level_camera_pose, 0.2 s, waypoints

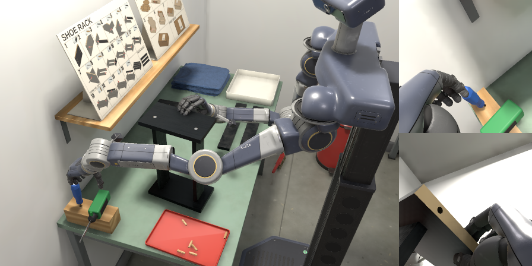R -47 722 1020, -69 2 -73, 0 -100 -2, 9, tips 15 33 124, 21 57 125, 5 58 125, -13 58 121, -27 57 109. L -362 851 820, 3 99 11, 88 2 -47, 66, tips 15 -6 124, 21 -87 125, 4 -87 126, -12 -88 121, -27 -90 109. Base. Camera 1093, 0 62 79, 100 0 0
R488681505431502427500400498009t500500500i500500500m500500500r500500500l500500500 L410713455503599511588502453066t500500500i500500500m500500500r500500500l500500500 B500500500

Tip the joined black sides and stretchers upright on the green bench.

R486679500431500427500400500000t509547471i498474486m500488494r501495498l501496499 L409713455503599512588503453066t500501500l499501500
